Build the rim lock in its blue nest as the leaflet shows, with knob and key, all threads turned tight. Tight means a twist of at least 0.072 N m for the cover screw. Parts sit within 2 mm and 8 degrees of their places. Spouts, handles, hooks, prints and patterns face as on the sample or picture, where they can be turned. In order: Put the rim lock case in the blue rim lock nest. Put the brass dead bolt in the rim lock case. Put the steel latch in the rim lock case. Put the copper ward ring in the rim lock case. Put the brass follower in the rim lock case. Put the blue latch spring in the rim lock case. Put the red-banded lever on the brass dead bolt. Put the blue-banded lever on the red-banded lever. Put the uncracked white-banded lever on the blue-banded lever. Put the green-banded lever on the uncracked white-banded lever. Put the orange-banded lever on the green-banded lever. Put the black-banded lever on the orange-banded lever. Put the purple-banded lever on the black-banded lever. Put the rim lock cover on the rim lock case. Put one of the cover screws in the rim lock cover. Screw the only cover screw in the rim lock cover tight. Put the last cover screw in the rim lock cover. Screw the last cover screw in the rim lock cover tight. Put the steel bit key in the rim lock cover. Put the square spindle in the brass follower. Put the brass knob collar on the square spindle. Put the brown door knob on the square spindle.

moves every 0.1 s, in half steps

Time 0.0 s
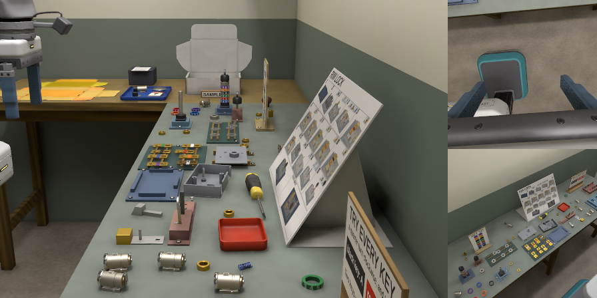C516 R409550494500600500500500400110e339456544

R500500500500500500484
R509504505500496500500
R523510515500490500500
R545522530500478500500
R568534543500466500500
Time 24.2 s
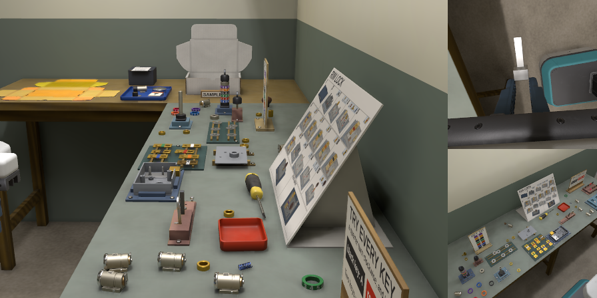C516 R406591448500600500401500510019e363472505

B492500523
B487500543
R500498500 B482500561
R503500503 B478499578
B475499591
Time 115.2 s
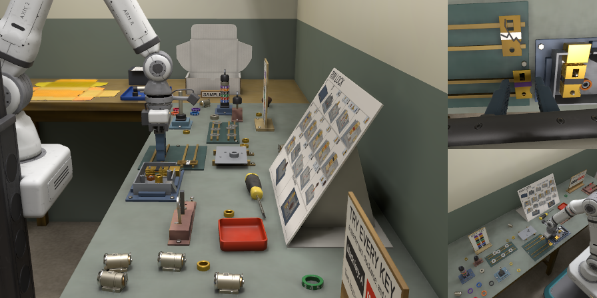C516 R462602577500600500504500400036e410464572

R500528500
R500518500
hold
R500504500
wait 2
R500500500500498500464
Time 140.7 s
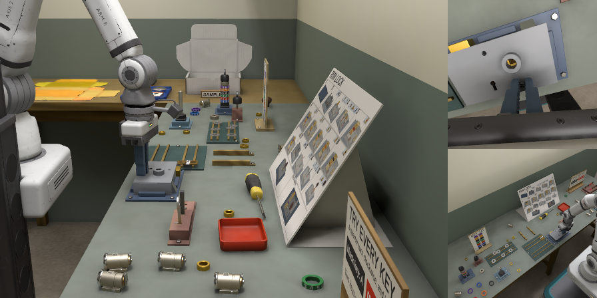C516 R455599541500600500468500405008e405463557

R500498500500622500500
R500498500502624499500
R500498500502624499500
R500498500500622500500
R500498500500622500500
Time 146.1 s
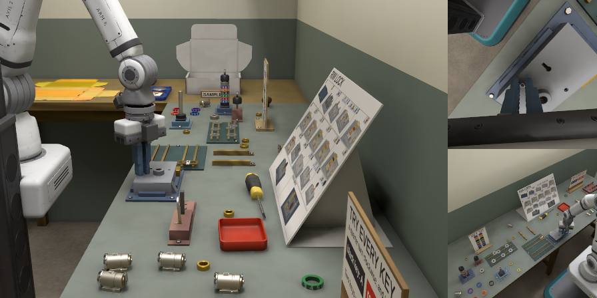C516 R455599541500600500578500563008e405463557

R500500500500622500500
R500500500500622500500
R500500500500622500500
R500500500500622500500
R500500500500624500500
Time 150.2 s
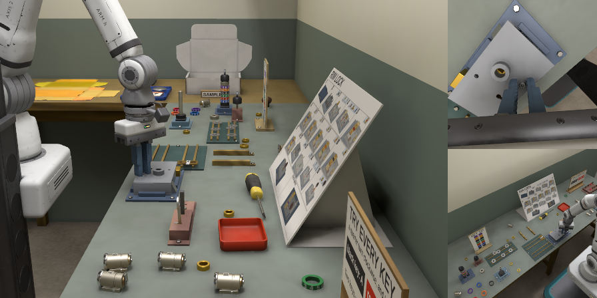C516 R455599541500600500432500427013e405463557

R500500500500376500500
R500498500500376500500
R500498500500378500500
R500500500500378500500
R500500500500378500500
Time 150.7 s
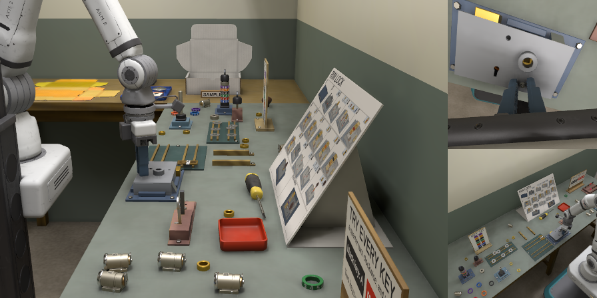C516 R455599541500600500547500411013e405463557

R500500500500378500500
R500500500500376500500
R500500500499376498500
R500500500499378498500
R498500501500378500500
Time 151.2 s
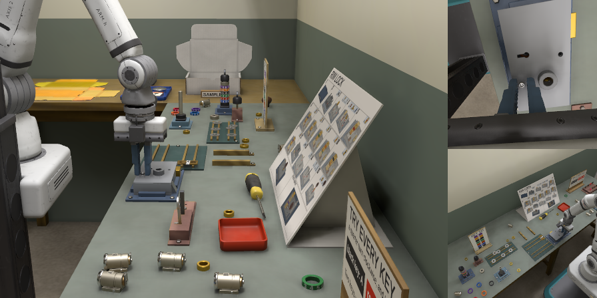C516 R455599541500600500600500493013e405463557

R500500500500378500500
R500500500500378500500
R500498500500386500487
R500500500500426500500
R500500500
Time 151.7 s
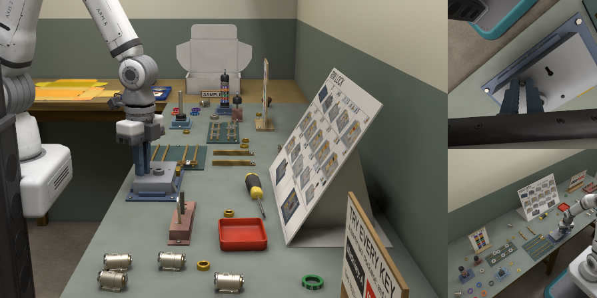C516 R455599541500600500553500585009e405463557

R500500500500496500500
hold
hold
R500500500500550500500
R500500500500600500500
R500500500500620500500
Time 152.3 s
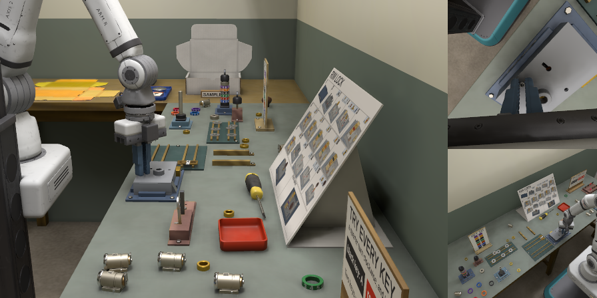C516 R455599541500600500578500563008e405463557

R500500500500622500500
R500500500500622500500
R500500500500622500500
R500500500500622500500
R501500502500624500500
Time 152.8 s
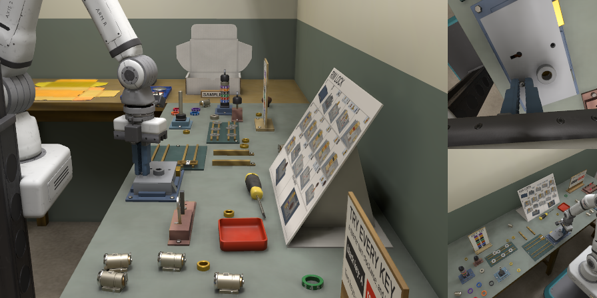C516 R455599541500600500591500458008e405463557

R501500502500624500500
R501500502500622500500
R501500502500622500500
R500500500500622500500
R500500500500622500500
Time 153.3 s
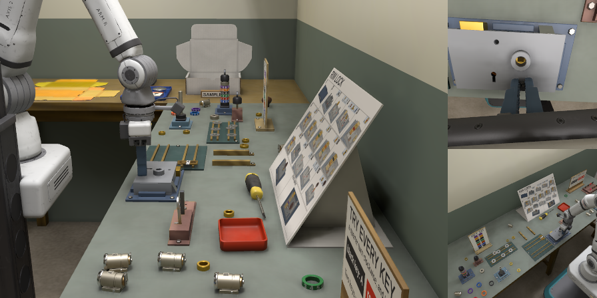C516 R455599541500600500502500400008e405463557

R500500500502624499500
R500500500502624499500
R500500500500622500500
R500500500500622500500
R500500500500622500500
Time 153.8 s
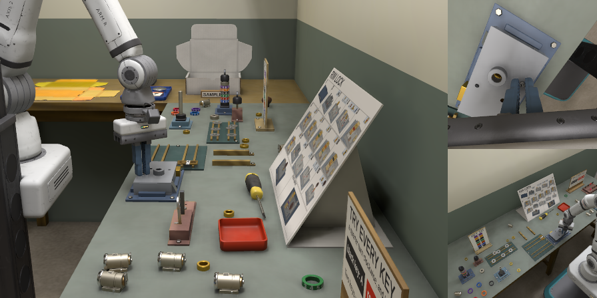C516 R455599541500600500411500455008e405463557

R500500500500622500500
R500500500500622500500
R500500500500624500500
R500500500500624500500
R500500500500622500500
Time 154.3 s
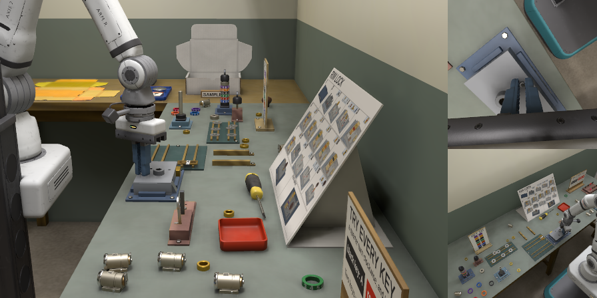C516 R455599541500600500415500552008e405463557

R500500500500622500500
R500500500500622500500
R500500500500614500510
R500500500500574500505
hold
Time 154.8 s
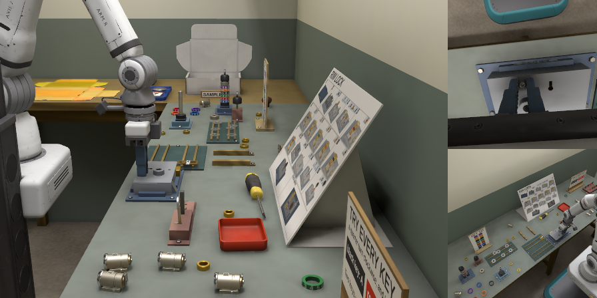C516 R455599541500600500506500600017e405463557

R500500500500504500500
hold
hold
R500500500500450500500
R500500500500400500500
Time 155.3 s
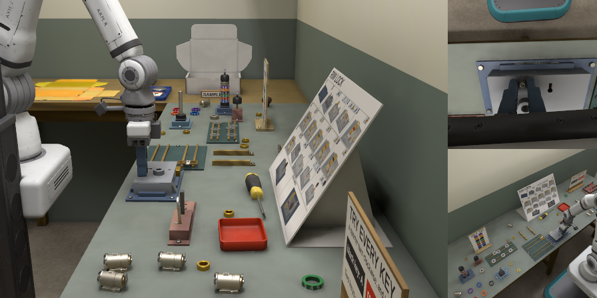C516 R455599541500600500484500599013e405463557

R500500500500380500500
R500500500500378500500
R500500500500378500500
R498500501500378500500
R498500501500376500500
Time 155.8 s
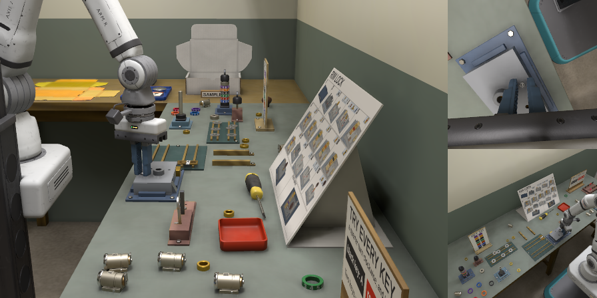C516 R455599541500600500408500540013e405463557

R500500500500376500500
R502500499500378500500
R500500500500378500500
R500500500500378500500
R500500500500376500500
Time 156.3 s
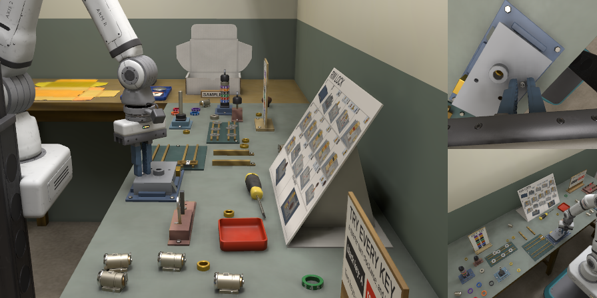C516 R455599541500600500432500427013e405463557

R500500500500376500500
R500500500500378500500
R500500500500378500500
R500500500500378500500
R500500500500378500500
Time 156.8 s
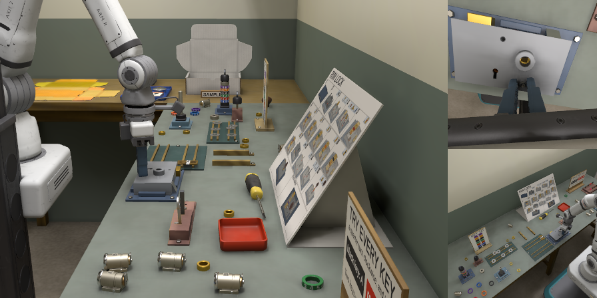C516 R455599541500600500536500407013e405463557

R500500500500376500500
R500500500500376500500
R500500500500378500500
R500500500499378498500
R500500500500378500500
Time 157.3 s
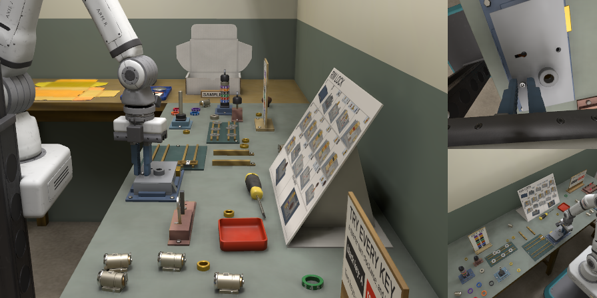C516 R455599541500600500600500492013e405463557

R500500500500378500500
R500500500500378500500
R500500500500376500500
R501500502500384500487
R500500500500428500500
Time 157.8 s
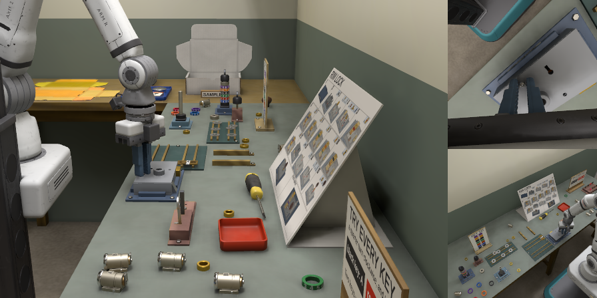C516 R455599541500600500561500579012e405463557

R498500501500472500500
hold
hold
hold
R500500500500552500500
R500500500502600499500
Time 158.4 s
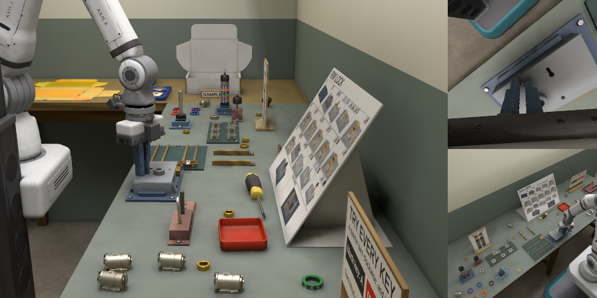C516 R455599541500600500554500584008e405463557

R500500500500620500500
R500500500500622500500
R500500500500624500500
R500500500500624500500
R500500500500622500500
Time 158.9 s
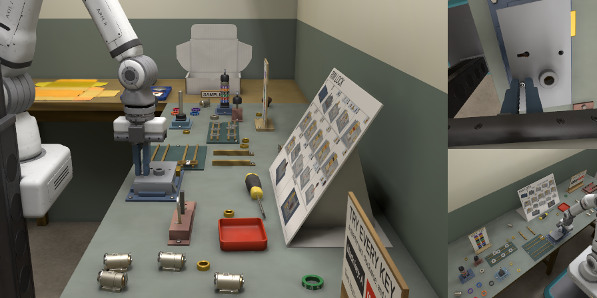C516 R455599541500600500598500479008e405463557

R500500500500622500500
R500500500500622500500
R500500500500624500500
R500500500500624500500
R500500500500622500500
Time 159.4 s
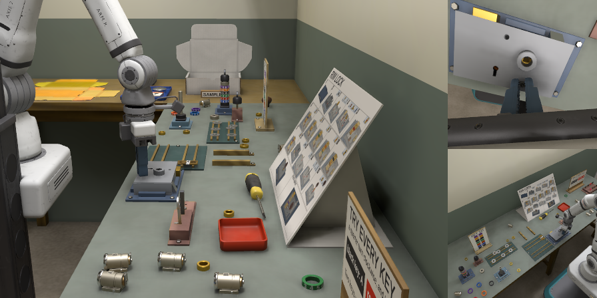C516 R455599541500600500523500403008e405463557

R500500500500622500500
R500500500500622500500
R500500500500622500500
R500500500500624500500
R500500500500624500500
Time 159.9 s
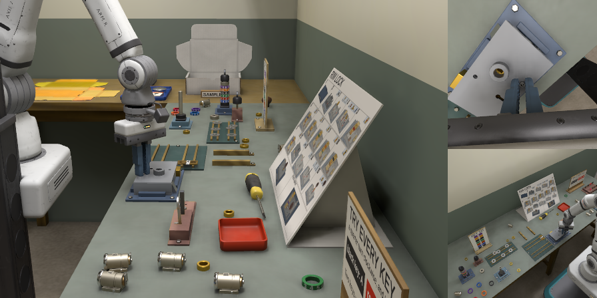C516 R455599541500600500423500436008e405463557

R500500500500624500500
R500500500500622500500
R500500500500622500500
R500500500500624500500
R500500500500624500500
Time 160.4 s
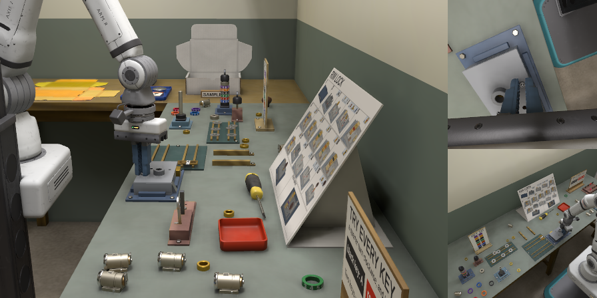C516 R455599541500600500409500542009e405463557

R500500500500622500500
R500500500500622500500
R500500500500624500500
R500500500500616500510
R500500500500574500505
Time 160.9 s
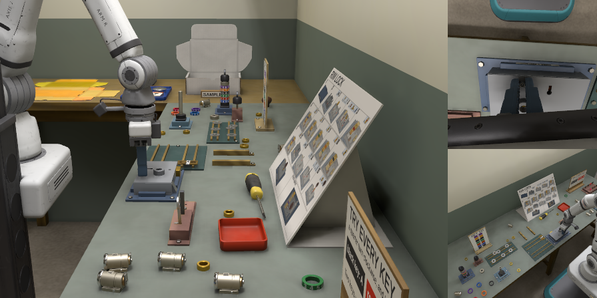C516 R455599541500600500496500600008e405463557

hold
R500500500500504500500
hold
hold
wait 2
R500482500
